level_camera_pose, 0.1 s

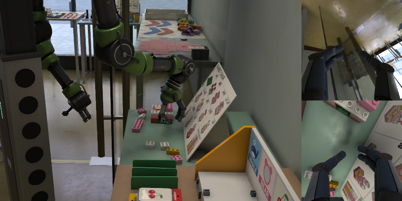R 107 615 1323, 14 99 10, 88 -17 45, 29, tips 0 -23 145, 12 23 146, -12 22 147. L -324 711 1570, 8 78 62, -67 -42 61, 41, tips 0 29 145, 12 -28 147, -12 -28 147. Base. Camera 1436, 1 37 93, 100 -2 0
R527654581514599510588483545029t500500500i500500500m500500500 L419678642508578562433458561041t500500500i500500500m500500500 B500500500

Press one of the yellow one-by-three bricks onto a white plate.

R527656563513599509567485573020t500509497i500493498m500493498 Li500499500m500499500
